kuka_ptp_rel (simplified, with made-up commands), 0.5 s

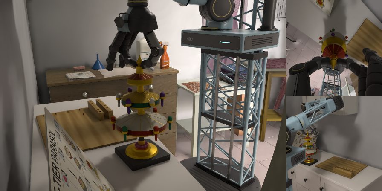R joints 29 69 84 101 -71 80 143, 694 218 1110, 0 0 -100, 28 -96 0, 14, tips 0 -22 158, 30 95 176, 0 16 160, -30 95 176. Torso joints 638. Base. Camera 1204 899 1283, -58 -76 -30, -79 61 -2

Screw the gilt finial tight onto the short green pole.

PTP_REL {A1 0.08, A2 -0.08, A3 0.03, A4 0.19, A5 -0.12, A6 0.01, A7 -1.25}
GRIP(24.9)
SET_thumb({thumb_x 0.0, thumb_y -8.3, thumb_z 0.3})
SET_index({index_x 0.0, index_y 5.2, index_z -2.6})
SET_middle({middle_x 0.0, middle_y 9.8, middle_z 1.8})
SET_ring({ring_x 0.0, ring_y 5.2, ring_z -2.6})
